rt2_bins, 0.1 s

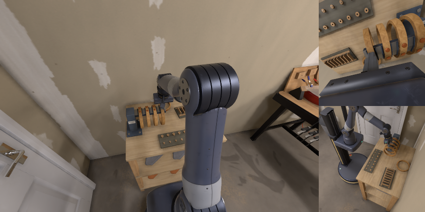R 558 30 192, 22 1 -98, -3 100 0, 0. Base. Head -10 43. Camera 23 140 711, 72 -12 -68, -17 -99 0

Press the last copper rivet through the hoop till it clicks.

0 128 128 127 128 128 128 255 128 128 128 128 128
